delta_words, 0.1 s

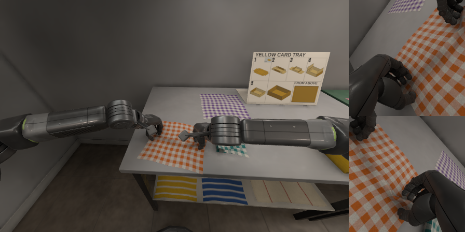R 99 418 299, 0 100 1, -12 0 99, 25, tips 15 26 124, 22 67 126, 4 64 125, -12 62 122, -27 64 109. L -91 418 342, 0 100 0, -55 1 -84, 25, tips 15 -26 124, 22 -67 126, 4 -65 125, -13 -62 121, -27 -65 110. Base. Head 3 32. Camera 1274, -1 66 75, 100 1 0

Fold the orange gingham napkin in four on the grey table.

R right 1 down 3 near 1 tipaway 0 close 9t500505500i499493499m500496500r500495500l500495500 L left 1 down 3 tipaway 0 close 9t500495500i499507499m500504500r500505500l500506500 B500500500
